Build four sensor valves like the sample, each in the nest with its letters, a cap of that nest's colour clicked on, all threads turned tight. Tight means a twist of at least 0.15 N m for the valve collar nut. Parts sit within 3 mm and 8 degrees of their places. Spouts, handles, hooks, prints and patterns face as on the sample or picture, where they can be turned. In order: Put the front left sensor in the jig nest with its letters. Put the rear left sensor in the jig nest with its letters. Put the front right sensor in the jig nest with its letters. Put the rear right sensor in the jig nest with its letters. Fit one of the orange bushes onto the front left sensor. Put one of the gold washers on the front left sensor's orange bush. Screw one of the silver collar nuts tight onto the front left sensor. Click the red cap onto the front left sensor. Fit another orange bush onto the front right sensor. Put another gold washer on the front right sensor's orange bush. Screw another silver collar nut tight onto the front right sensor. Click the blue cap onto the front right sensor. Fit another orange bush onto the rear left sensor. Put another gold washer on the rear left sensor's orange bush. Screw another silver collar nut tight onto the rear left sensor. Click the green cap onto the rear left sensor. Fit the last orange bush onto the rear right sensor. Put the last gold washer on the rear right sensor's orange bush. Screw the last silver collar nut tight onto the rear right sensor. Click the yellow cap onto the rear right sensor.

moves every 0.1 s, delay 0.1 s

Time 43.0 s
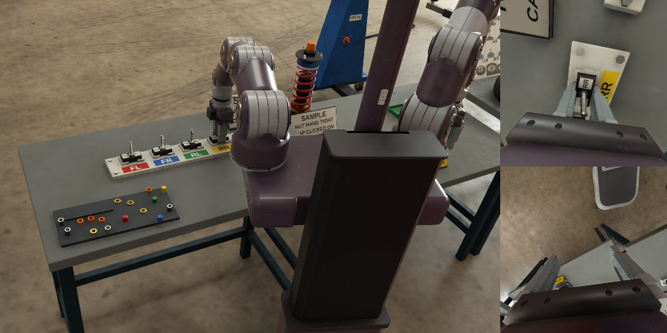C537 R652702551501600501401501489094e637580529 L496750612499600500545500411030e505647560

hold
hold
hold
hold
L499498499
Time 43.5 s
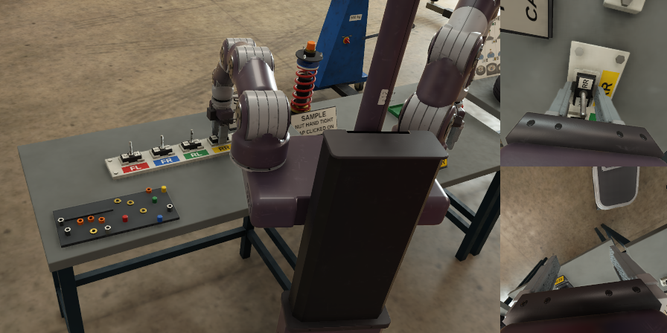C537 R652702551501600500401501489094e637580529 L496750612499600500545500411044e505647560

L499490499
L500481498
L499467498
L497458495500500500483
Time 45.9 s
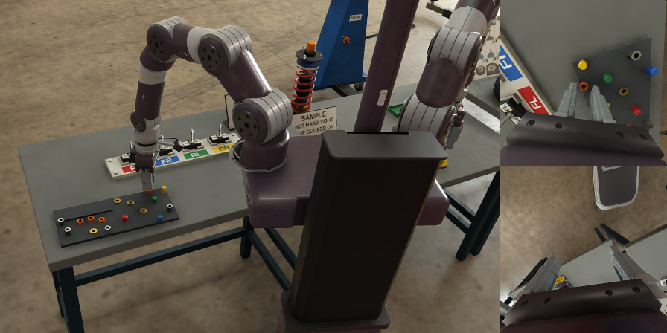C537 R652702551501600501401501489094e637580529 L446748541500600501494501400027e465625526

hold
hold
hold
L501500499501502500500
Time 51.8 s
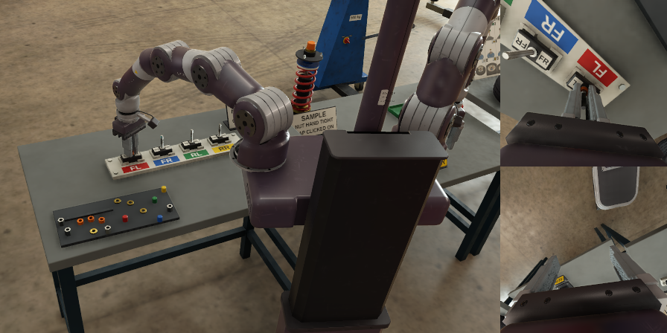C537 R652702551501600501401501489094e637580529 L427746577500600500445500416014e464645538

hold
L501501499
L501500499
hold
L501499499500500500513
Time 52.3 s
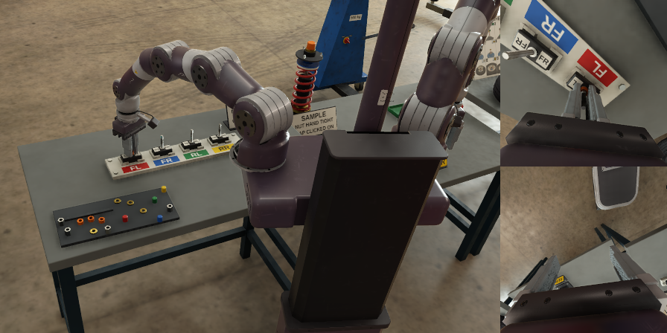C537 R652702551501600500401501489094e637580529 L427746577500600500445500416014e464644538

hold
hold
hold
L500498499
L500491499
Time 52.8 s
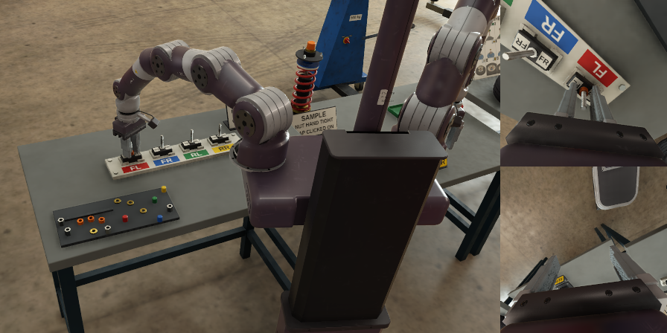C537 R652702551501600501401501489094e637580529 L427747577500600500445500416027e464644538

L500481499
L501469496
L503463491
L505473478
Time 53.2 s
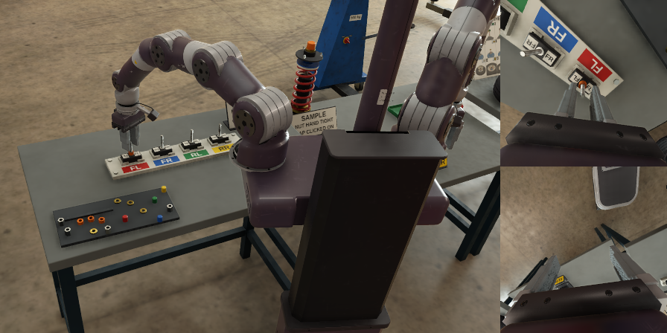C537 R652702551501600500401501489094e637580529 L427737576500600501445500416027e464637538

L507489465
L509505455
L510514450
L511517448
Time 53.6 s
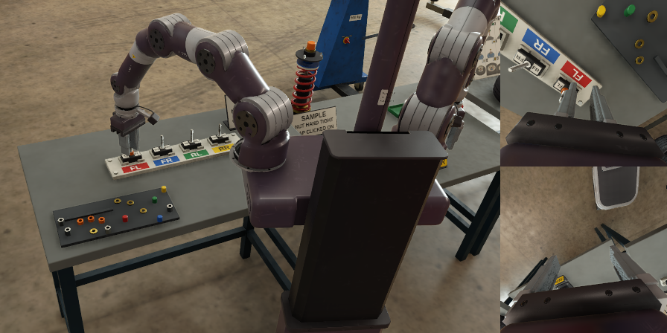C537 R652702551501600500401501489094e637580529 L430735561500600501445501416027e464625531

L511517448
L511517449
L510516451
L508514458
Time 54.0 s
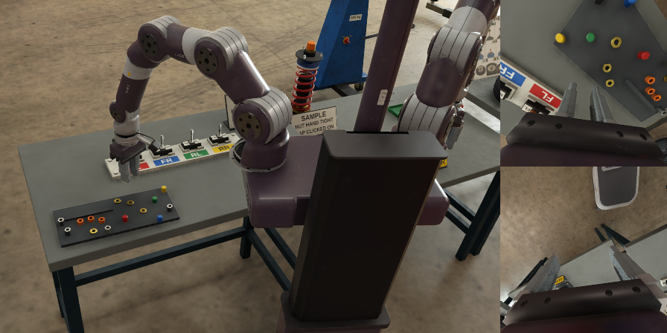C537 R652702551501600500401501489094e637580529 L433743539500600501445501416027e460623522

L507511468
L505509480499500501500
L502507491
L501504497
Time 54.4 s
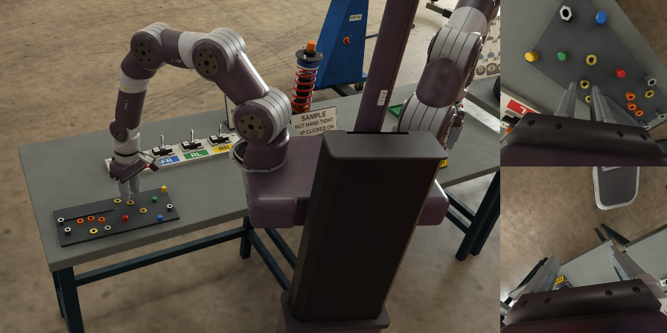C537 R652702551501600501401501489094e637580529 L435747527500600500445500416027e458625515

L500500499500500500500
hold
hold
hold
L501499500
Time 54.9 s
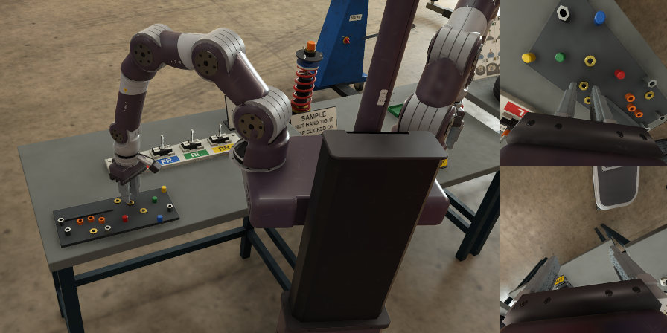C537 R652702551501600501401501489094e637580529 L435748526500600500445500416027e457625515

hold
L502499500
hold
L501499500
hold
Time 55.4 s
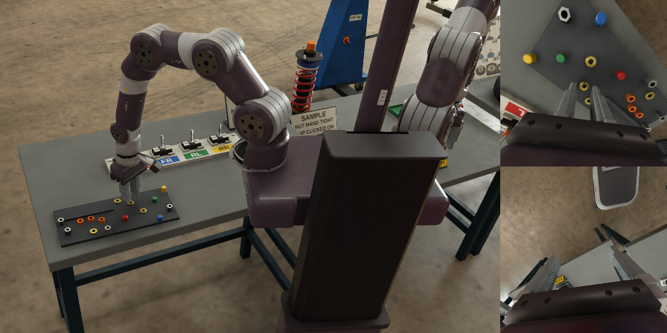C537 R652702551501600501401501489094e637580529 L436748527500600500445500416027e457625515

hold
L500502499
L500506498
L500509498
L500510499
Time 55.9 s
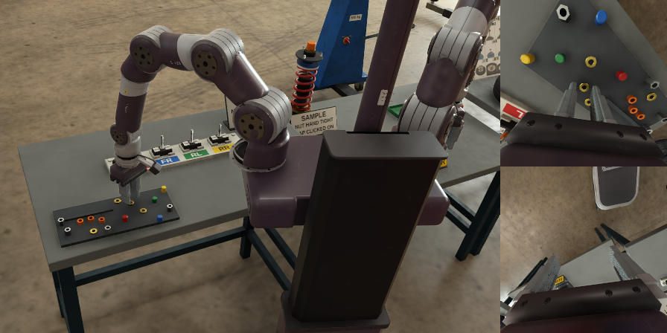C537 R652702551501600501401501489094e637580529 L435750527500600500445500417027e457627515

L500508500
L501505499
L500502499
hold
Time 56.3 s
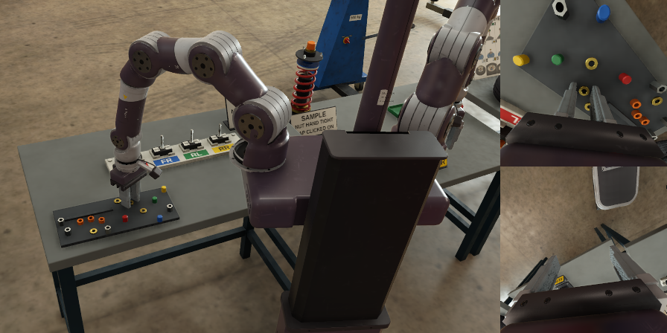C537 R652702551501600501401501489094e637580529 L435753527500600500445500417027e456630515

hold
L501499499500500500487
hold
hold
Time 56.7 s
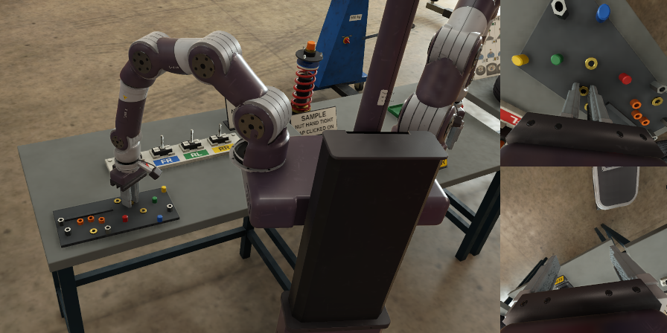C537 R652702551501600501401501489094e637580529 L435754527500600500445500416018e456630515

hold
L500498500
L500493502
L499487506
L497483519
L495481532
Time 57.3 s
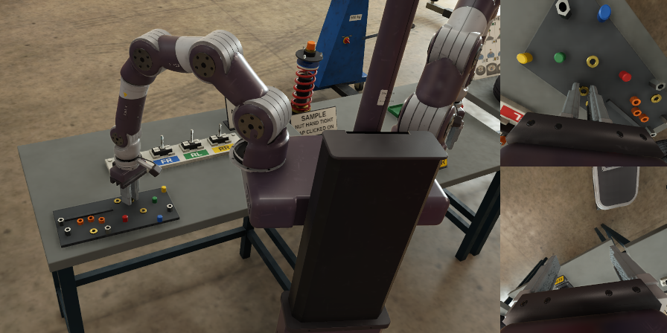C537 R652702551501600501401501489094e637580529 L435752527500600500445500416018e457628516

L493479540
L492478544
L492478545
L492479544
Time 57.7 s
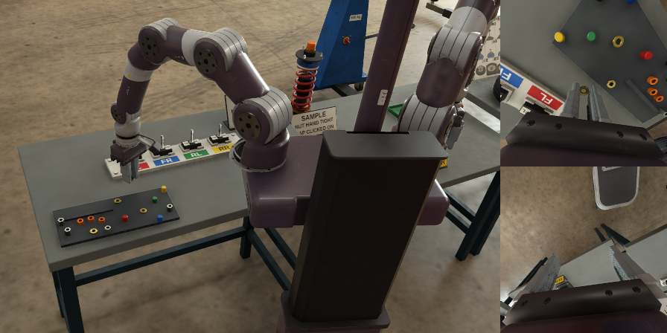C537 R652702551501600501401501489094e637580529 L432742544499600500445499416018e461625524

L492479544
L492479543
L492480540
L493484536
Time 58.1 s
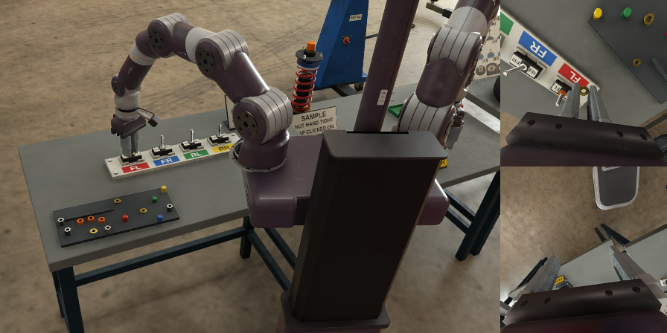C537 R652702551501600501401501489094e637580529 L430734564500600499445499416018e464625532

L495495527
L497506517
L499509508
L500507502
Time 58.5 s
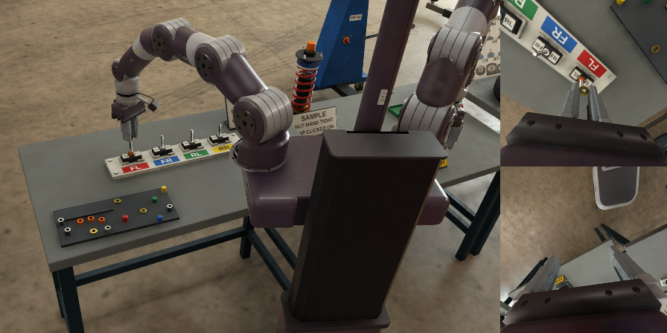C537 R652702551501600501401501489094e637580529 L428731576500600499445500416018e465631537

L500504499
hold
hold
hold
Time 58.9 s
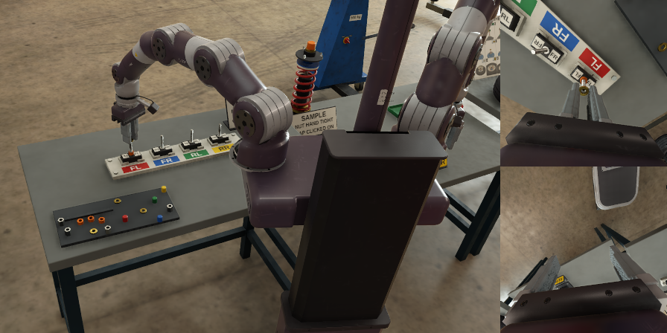C537 R652702551501600501401501489094e637580529 L427734577500600500445500416018e465633538

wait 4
L501498498
hold
hold
hold
L500500500501500501500
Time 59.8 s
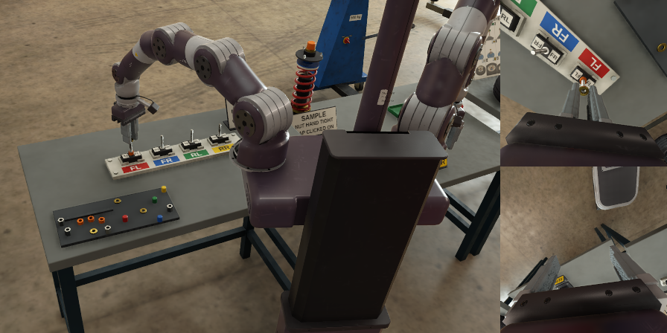C537 R652702551501600501401501489094e637580529 L427733577500600500445500416018e465633537

L500501500
L501502499
L501503499
L500506499
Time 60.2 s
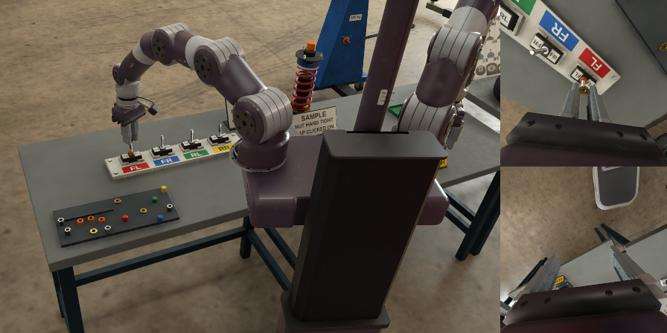C537 R652702551501600501401501489094e637580529 L427735577499600501445500416018e465633537

L500509499
L501513499
L501515500
L500513500
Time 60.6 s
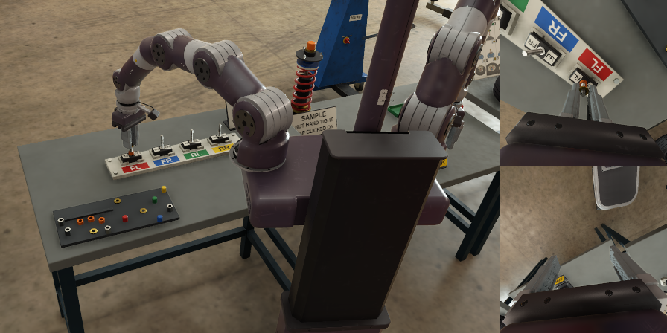C537 R652702551501600501401501489094e637580529 L427740577499600501445500416018e465636538

L500510499
L501506498
L501503499
L501501499
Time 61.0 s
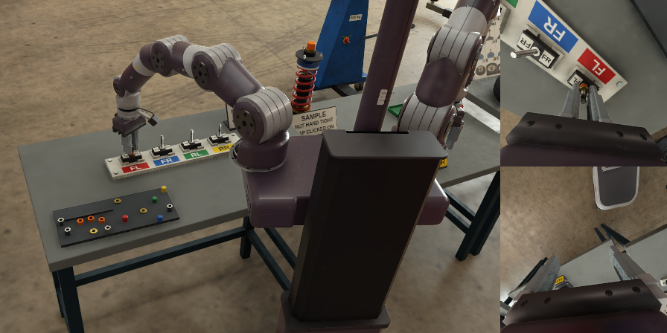C537 R652702551501600501401501489094e637580529 L427744577499600501445500416018e464641538

hold
hold
L500500499500500500510
L500500499500500500509
hold
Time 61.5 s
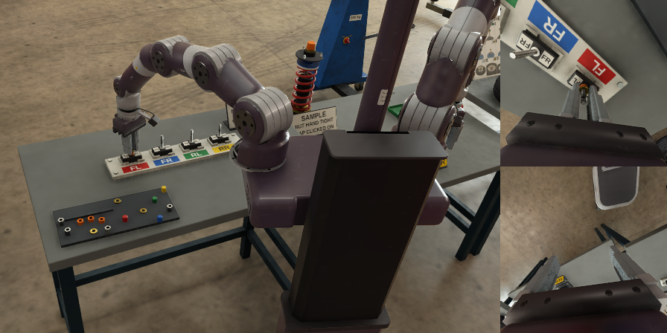C537 R652702551501600501401501489094e637580529 L427744577499600501445500416018e464641538

hold
L501494499
L501486499
L503476497
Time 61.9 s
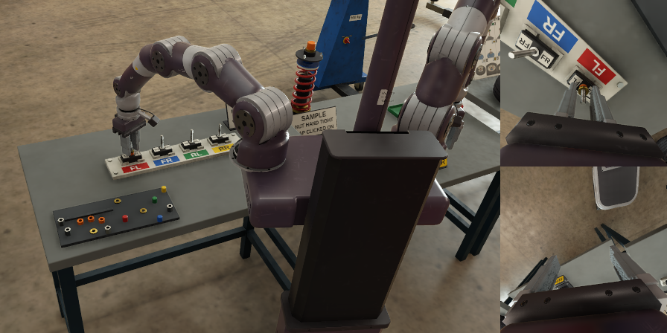C537 R652702551501600500401501489094e637580529 L427744577499600501445500416027e464641538

L506468492500499500500
L513472482500492500500
L521487470500483500500
L527501461500474500500
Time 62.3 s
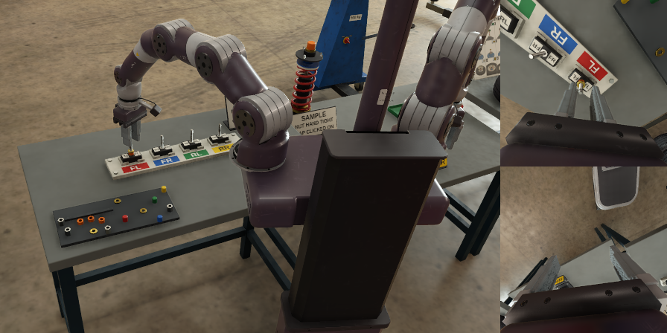C537 R652702551501600500401501489094e637580529 L430733573498600501449500414027e466628536

L530510457499466499500
L532513456499462499500
L532514456500461499500
L532513456500461499500
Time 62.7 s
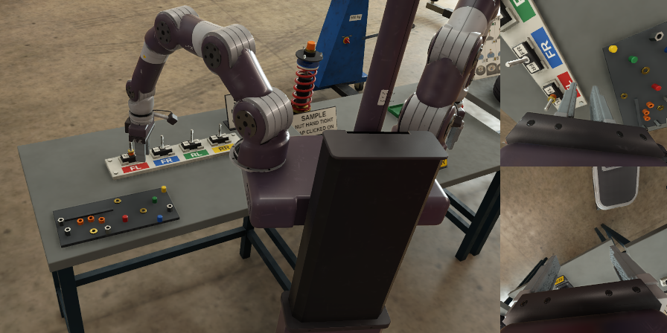C537 R652702551501600500401501489094e637580529 L440735558499600501486500401027e469619530

L531513456500461499500
L531514456500461499500
L531513457500462500500
Re500500501 L528512461499467500500e501505485
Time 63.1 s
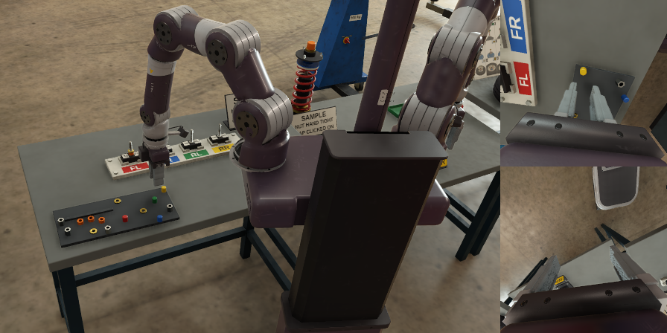C537 R652702551501600500401501489094e637580529 L452741539499600501544501410027e469617524

L523510468500476499500e498506488
Re502499502 L516508478500486500500e493506495
L508507488500494500500
L503506495
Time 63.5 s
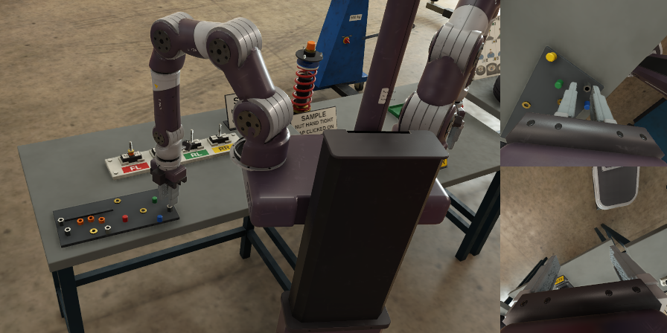C537 R652702551501600501401501489094e637579530 L463746523499600501577501437027e467620519

hold
hold
hold
hold
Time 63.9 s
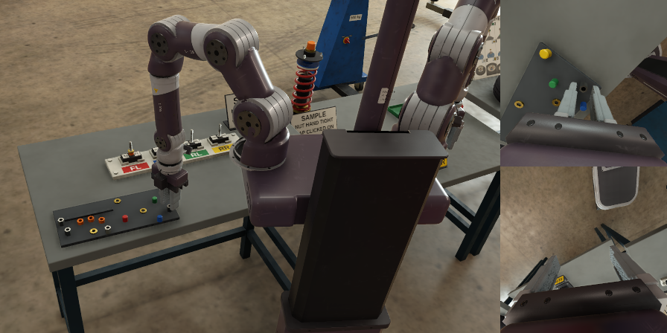C537 R652702551501600501401501489094e637580530 L464748521499600500579501439027e466621519

hold
hold
hold
L500500500
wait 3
L500501500
L500504500500499500500
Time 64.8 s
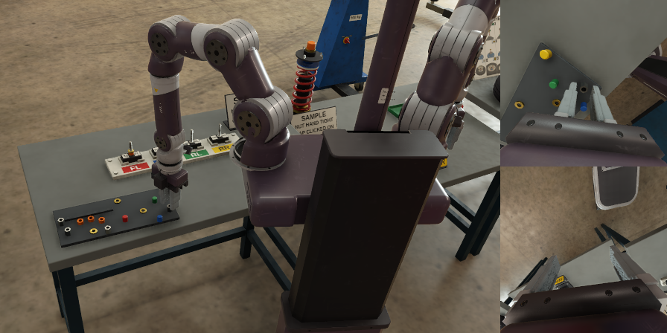C537 R652702551501600501401501489094e637580530 L464748522499600500579501439027e466621519

L500507500
L500508499
L501506499
L500504499
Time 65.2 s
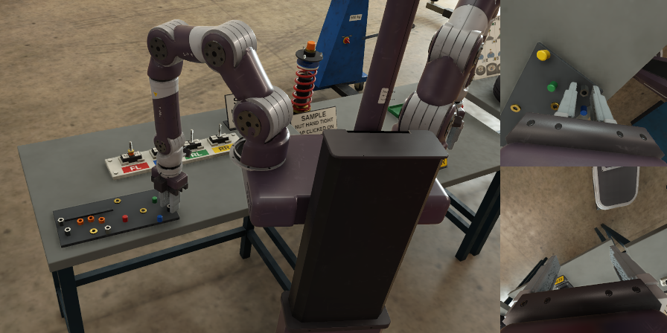C537 R652702551501600501401501489094e637580530 L464752522499600500580501439027e466624520

hold
L501500499500500500481
hold
hold
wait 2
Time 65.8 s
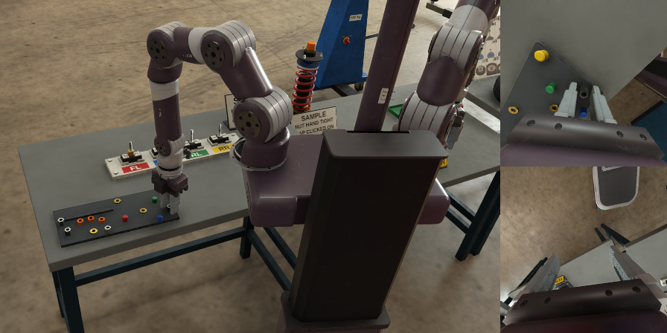C537 R652702551501600501401501489094e637580530 L464753522499600500580501439027e465625520

hold
hold
hold
L500498500
L498491502500500500504
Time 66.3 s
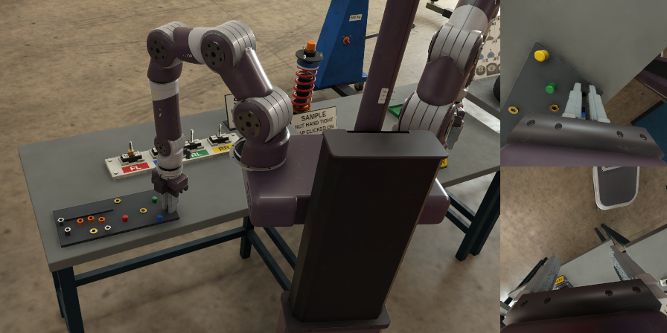C537 R652702551501600501401501489094e637580530 L464753522499600500580500439013e465625520

L495484506500499500500
Re500501500 L486482519500494500500e501484508
Re500500499 L477482532500487500500e496486517
Re500500498 L471483540500481499500e492488522
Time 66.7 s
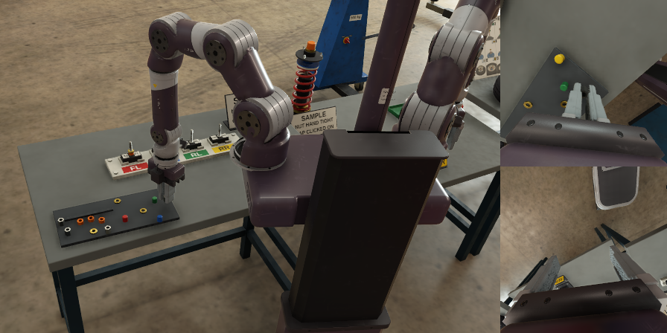C537 R652702551501600501401501489094e637580530 L461747526499600500582501442014e466620522

L468484543500477500500e497492518
L467484545500474501500e502497514
L468484544501473501500e502501512
L468483544501473500500e500505512
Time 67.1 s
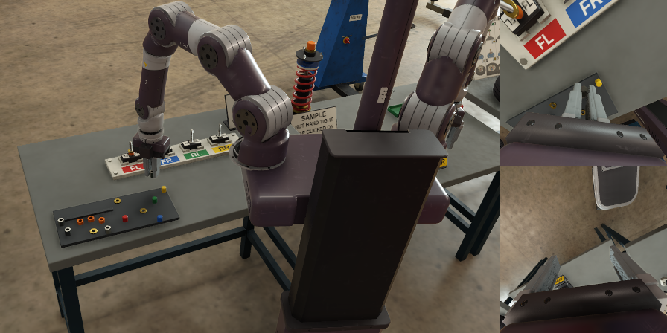C537 R651702551501600500401501489094e637580529 L447740547500600500597500477014e465617530

L468483544501474500500e498509512
L469484543500475501500
L470485541500477501500
L475489535501483500500
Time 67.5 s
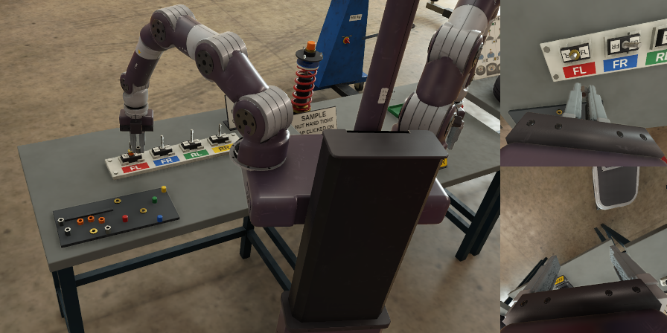C537 R652702551501600501401501489094e637580529 L436734565500600500599500511014e465621535

L481494526501491500500
L489500514501496501500
L496505505
hold
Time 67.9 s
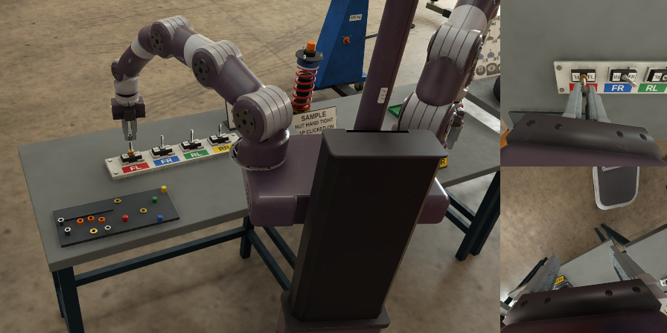C537 R652702551501600501401501489094e637580529 L427732577500600500596500528014e464629538

hold
L501499499
hold
hold
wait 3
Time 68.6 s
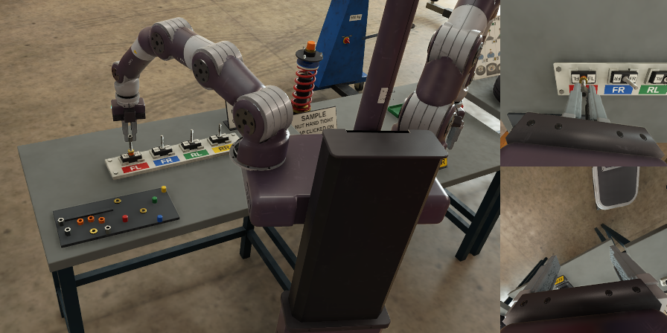C537 R652702551501600501401501489094e637580529 L427733577500600500596500528014e464630539

hold
L501498499
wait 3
L501500499
L501501498
L500502498
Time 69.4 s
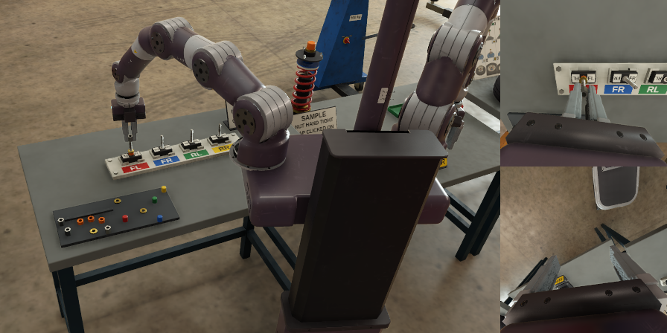C537 R652702551501600501401501489094e637580529 L427733577500600500596500528014e464630539

L500502499
L501503500
L501504499
L501503499
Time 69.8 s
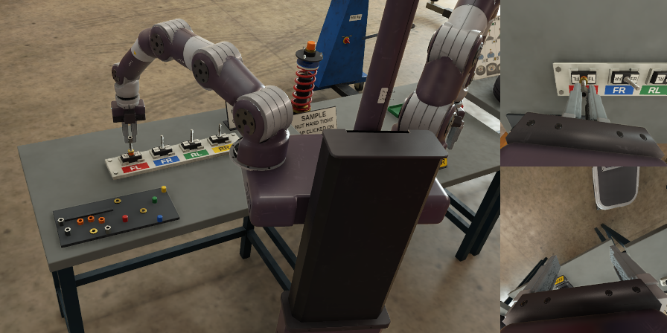C537 R652702551501600501401501489094e637580529 L427734577500600500596500528014e464631539

hold
hold
hold
L500503499499496500500
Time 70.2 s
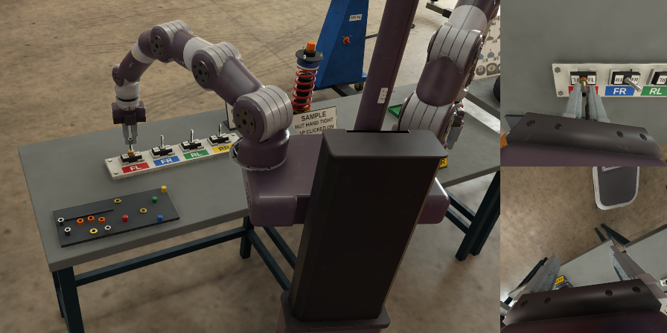C537 R652702551501600501401501489094e637580529 L427735577500600500596500528014e464632539

L500506499499493500500
L501508499500491500500
L501509499501490500500
L501509499500491500500
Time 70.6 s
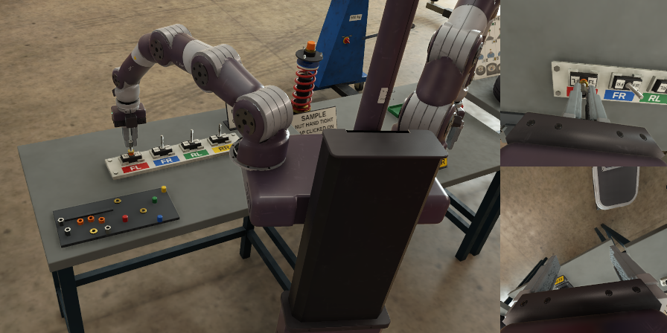C537 R652702551501600501401501489094e637580529 L427738577500600500592500538014e464634539

L500506499500493500500
L500504499500495500500
L501502499500501501500
L501501499500523500500
